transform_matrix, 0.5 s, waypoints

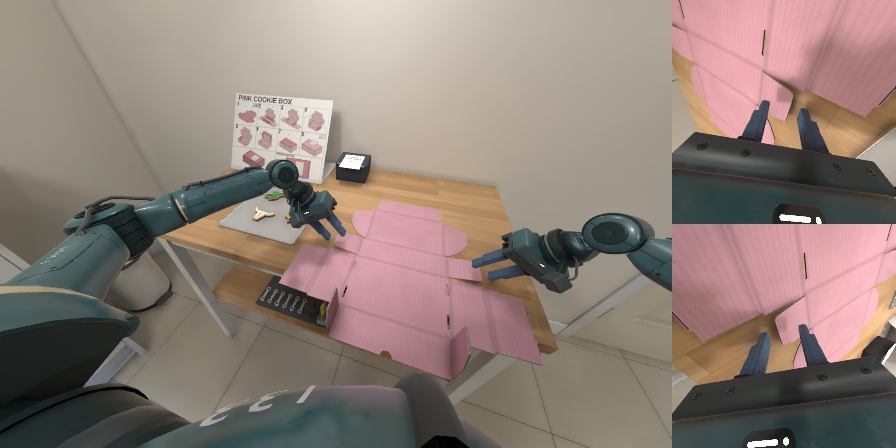R 527 -194 37, 19 51 -84, 1 85 52, 41. L 530 174 38, 16 -53 -84, 0 85 -53, 40. Base. Head 19 40. Camera 110 27 445, 73 24 -64, 32 -95 0
right matrix: -0.982 0.008 0.189 0.527 0.105 0.853 0.512 -0.194 -0.157 0.523 -0.838 0.037; gripper: 0.041
left matrix: -0.987 0.004 0.163 0.530 -0.083 0.847 -0.525 0.174 -0.140 -0.532 -0.835 0.038; gripper: 0.040
base: 0.000 0.000 0.000
head: 0.324 0.700

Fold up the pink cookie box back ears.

right matrix: -0.982 0.009 0.188 0.528 0.109 0.843 0.527 -0.139 -0.154 0.538 -0.829 0.067
left matrix: -0.986 0.006 0.165 0.530 -0.084 0.838 -0.539 0.119 -0.141 -0.545 -0.826 0.068
